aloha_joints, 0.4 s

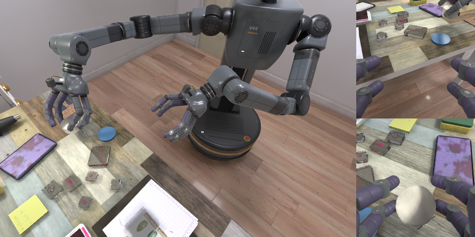R joints -7 80 22 75 -94 61 -105, 671 -703 83, 66 -7 -75, -11 -99 0, 47, tips 22 -33 176, 22 33 176, -22 38 176, -22 -38 176. L joints 49 -3 -50 89 -145 60 -85, 606 -362 84, 46 -73 -50, -84 -53 0, 108, tips 22 63 176, 22 -64 176, -22 -63 176, -22 63 176. Torso joints 398. Camera 1015 -267 609, -64 -7 -77, -15 99 4
[0.856, -0.050, -0.877, 1.556, -2.524, 1.053, -1.490, 0.71, 0.022, 0.063, 0.176, 0.022, -0.064, 0.176, -0.022, -0.063, 0.176, -0.022, 0.063, 0.176, -0.121, 1.388, 0.388, 1.308, -1.646, 1.065, -1.828, 0.31, 0.022, -0.033, 0.176, 0.022, 0.033, 0.176, -0.022, 0.038, 0.176, -0.022, -0.038, 0.176, 0.398]

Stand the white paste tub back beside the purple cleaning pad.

[0.856, -0.050, -0.877, 1.556, -2.525, 1.053, -1.489, 0.71, 0.022, 0.063, 0.176, 0.022, -0.064, 0.176, -0.022, -0.063, 0.176, -0.022, 0.063, 0.176, -0.155, 1.374, 0.399, 1.289, -1.749, 1.020, -1.694, 0.31, 0.022, -0.034, 0.176, 0.022, 0.033, 0.176, -0.022, 0.007, 0.167, -0.022, -0.006, 0.166, 0.398]
